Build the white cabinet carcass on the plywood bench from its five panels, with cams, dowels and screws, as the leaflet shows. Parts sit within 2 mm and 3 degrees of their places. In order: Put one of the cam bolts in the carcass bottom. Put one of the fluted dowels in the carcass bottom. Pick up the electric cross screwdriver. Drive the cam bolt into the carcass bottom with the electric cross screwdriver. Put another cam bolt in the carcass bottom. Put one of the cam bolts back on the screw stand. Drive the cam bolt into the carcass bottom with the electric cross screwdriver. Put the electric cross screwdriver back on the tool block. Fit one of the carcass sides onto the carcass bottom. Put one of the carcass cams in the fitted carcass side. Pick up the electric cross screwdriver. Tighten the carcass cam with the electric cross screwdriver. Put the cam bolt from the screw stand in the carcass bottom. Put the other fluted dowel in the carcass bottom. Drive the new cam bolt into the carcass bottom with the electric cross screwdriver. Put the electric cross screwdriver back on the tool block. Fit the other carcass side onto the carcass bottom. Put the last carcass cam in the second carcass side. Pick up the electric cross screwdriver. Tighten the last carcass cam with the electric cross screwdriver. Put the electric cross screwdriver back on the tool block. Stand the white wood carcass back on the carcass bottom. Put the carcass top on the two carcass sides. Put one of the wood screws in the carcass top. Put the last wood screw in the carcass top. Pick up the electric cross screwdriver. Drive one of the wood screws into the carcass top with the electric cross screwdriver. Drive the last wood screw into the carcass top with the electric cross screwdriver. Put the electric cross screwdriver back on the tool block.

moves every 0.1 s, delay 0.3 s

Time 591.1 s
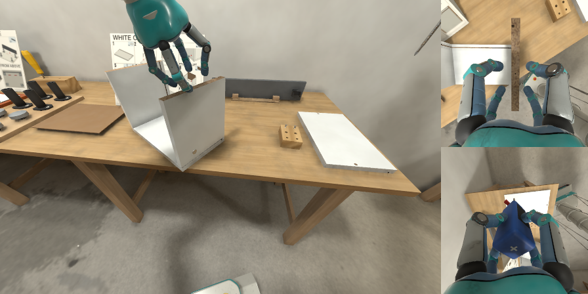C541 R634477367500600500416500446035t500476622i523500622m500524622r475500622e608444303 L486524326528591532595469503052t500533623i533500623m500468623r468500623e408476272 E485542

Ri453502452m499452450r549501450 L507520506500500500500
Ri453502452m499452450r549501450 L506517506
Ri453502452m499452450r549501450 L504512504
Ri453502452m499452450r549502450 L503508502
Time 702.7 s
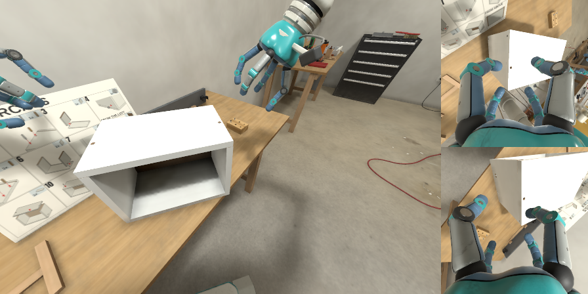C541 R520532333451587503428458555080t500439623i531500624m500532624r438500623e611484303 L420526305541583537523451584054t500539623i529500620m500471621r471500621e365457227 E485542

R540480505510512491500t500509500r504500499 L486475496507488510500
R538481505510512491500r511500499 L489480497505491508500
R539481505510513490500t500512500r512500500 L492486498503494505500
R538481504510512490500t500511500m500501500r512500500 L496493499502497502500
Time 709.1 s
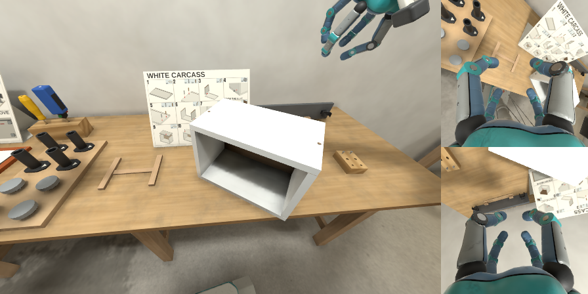C541 R561513341495586551442456569039t500474623i526500623m500526623r474500623e632462288 L409511302509582557512442581070t500541623i542500623m500458623r459500623e363446220 E485542

L499500504
R501500502 L501500504
R503499499
hold
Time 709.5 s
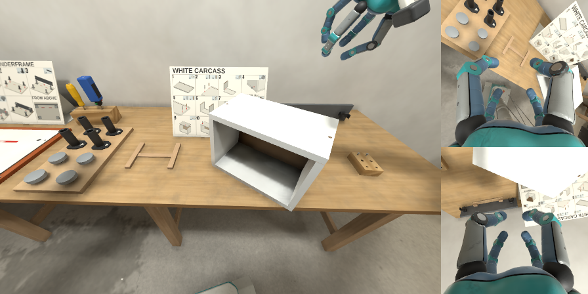C541 R561513341495586551442456569039t500474623i526500623m500526623r474500623e632462287 L409511302509582557512442581070t500541623i542500623m500458623r459500623e364446216 E485542

hold
hold
hold
hold
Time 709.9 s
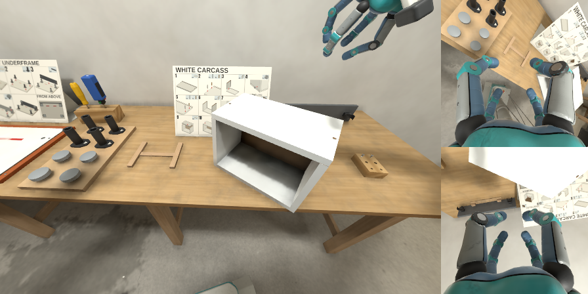C541 R562513340495586551442456569039t500474623i526500623m500526623r474500623e632462287 L409511302509582557512442581070t500541623i542500623m500458623r459500623e364446216 E485542

hold
R507504498499500500500t500503500i496500500m500497500r503500500 B500500500
R516512500497500500500t500505500i495500500m500491500r509500500
R527521501494500499500i495500500m500496500r507500500
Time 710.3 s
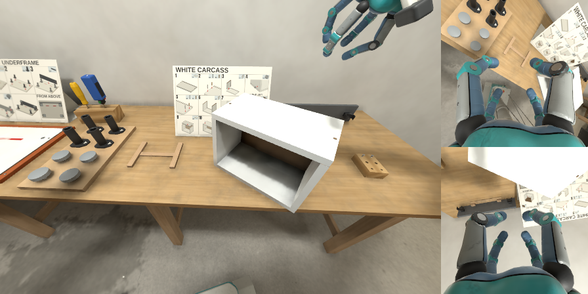C541 R562513340495586550442456569039t500474623i526500623m500526623r474500623e632462286 L409511302509582557512442581070t500541623i542500623m500458623r459500623e364446215 E485542

R536528502493500499500t500505500i495500500m500495500
R540531502492499499500t500505500i495500500m500496500r504500500
R542533501492499499500t500501500i499500500m500499500r501500500
R541532501492500499500t500509495i485500493m500485493r515500493
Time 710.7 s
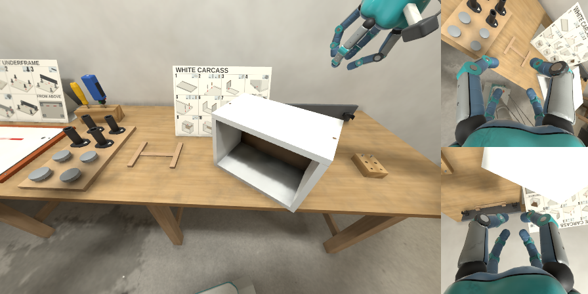C541 R570520341495589545442461571030t500478623i522500623m500521623r480500623e635461283 L409511302509582557512442581070t500541623i542500623m500458623r459500623e364446215 E485542

R541533501491500499500t500502500i498500500m500498500r501500500
R541533501492500499500t500509496i487500494m500488494r512500494
R541533501492500499500t500514492i480500487m500481488r519500488
R541533501492499499500t500497502i503500502m500504502r496500502
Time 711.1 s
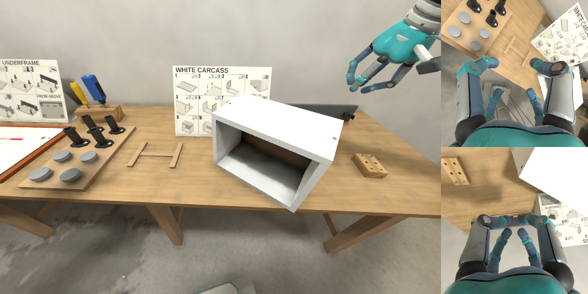C541 R588535342497594533441471575015t500485621i514500621m500513621r488500620e639461276 L409511302509582557512442581070t500541623i542500623m500458623r459500623e364446215 E485542

R541534501491499499500i510500505r490500505
R542533502491500499500m500509505
R541533502492500499500r494500503
R541533501492500498500
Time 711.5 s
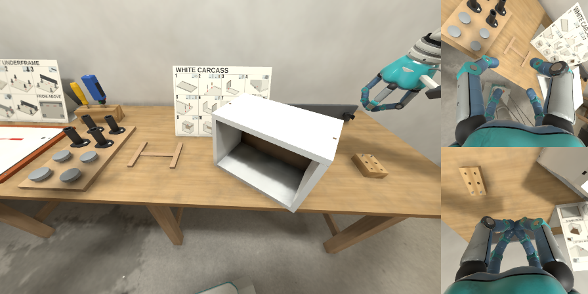C541 R606551343497598521440482578007t500489620i508500619m500510619r492500619e640465275 L409511302509582557512442581070t500541623i542500623m500458623r459500623e364446215 E485542

R541533501492500498500
R535534501493499499500e489526512
R527535501495499499500
R517529500497500499500
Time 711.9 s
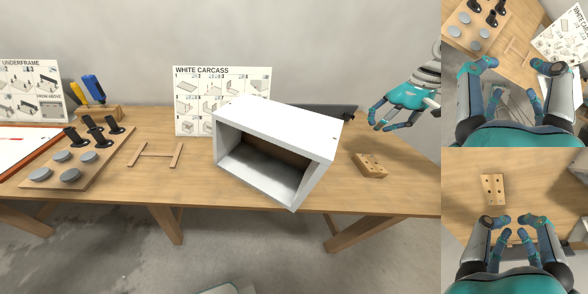C541 R624566343499600507440494580020t500483623i516500623m500516623r484500623e638474278 L409511302509582557512442581070t500541623i542500623m500458623r459500623e364446215 E485542

R508521499
R502510499
R500502499
hold
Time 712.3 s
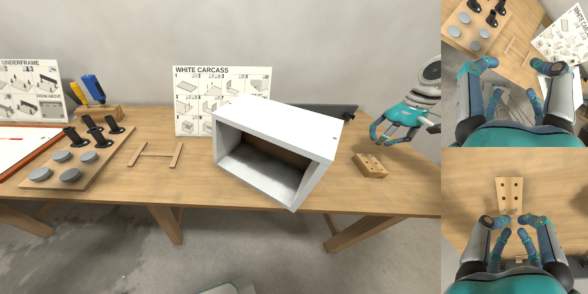C541 R634580344500600500439500579020t500483623i516500623m500516623r483500623e633486282 L409511302509582557512442581070t500541623i542500623m500458623r459500623e364446215 E485542

hold
R499504502500499500500
R498509504
R497514504500499500500
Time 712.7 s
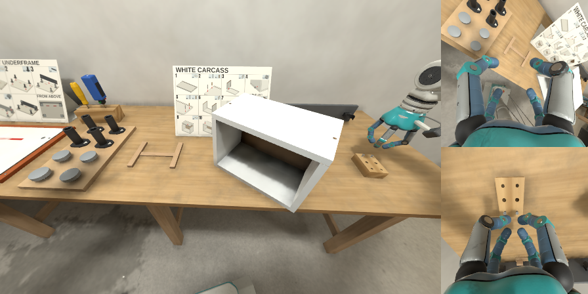C541 R634582344500600500439500579020t500483623i516500623m500516623r483500623e632488283 L409511302509582557512442581070t500541623i542500623m500458623r459500623e364446215 E485542

R497517504
R498514502500499500500
R499509501
R500504500
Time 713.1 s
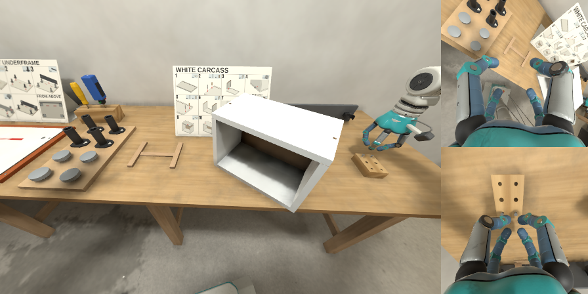C541 R633587345500600500438500578020t500483623i516500623m500516623r483500623e630492285 L409511302509582557512442581070t500541623i542500623m500458623r459500623e364446215 E485542

hold
hold
hold
R500502499
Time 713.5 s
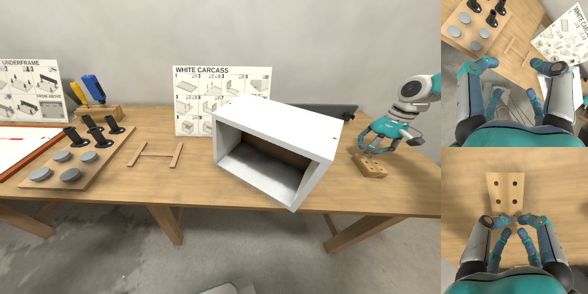C541 R633591346500600500437500578020t500483623i516500623m500516623r483500623e626496286 L409511302509582557512442581070t500541623i542500623m500458623r459500623e364446215 E485542

R500505499
R499509499
R500511499
R500511499
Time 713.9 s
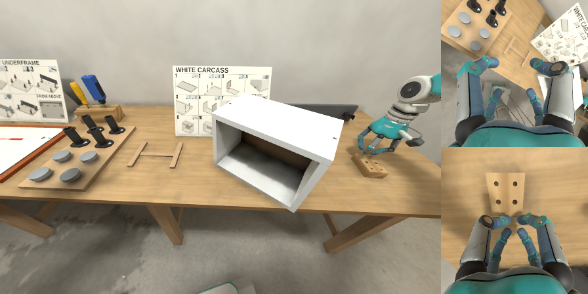C541 R633592346500600500437500578020t500483623i516500623m500516623r483500623e626497286 L409511302509582557512442581070t500541623i542500623m500458623r459500623e364446215 E485542

R500508499
R500506499
R501503499
R500503499
